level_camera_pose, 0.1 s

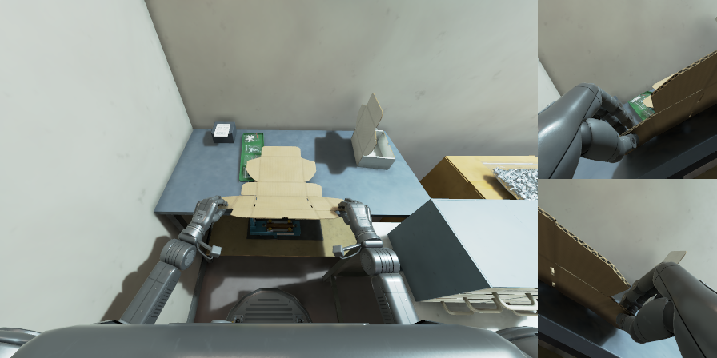R 273 586 349, -4 74 67, -1 -67 74, 0, tips 15 39 124, 20 53 125, 5 53 125, -12 51 122, -27 50 109. L -169 587 358, 31 71 63, -9 68 -73, 0, tips 15 -40 124, 21 -54 125, 4 -54 125, -12 -51 122, -28 -52 109. Base. Head 0 50. Camera 664, 0 76 64, 100 0 0
R568647337496574567499433574000t500500500i500500500m500500500r500500500l500500500 L458647339531571563491568427000t500500500i500500500m500500500r500500500l500500500 B500500500 E500500

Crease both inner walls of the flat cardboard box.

R568652335496561579499421561000t501515494i500492497m500498499r501498500l499501501 L458652337531559574491580440000t500485494i499508497m500502499r500503499
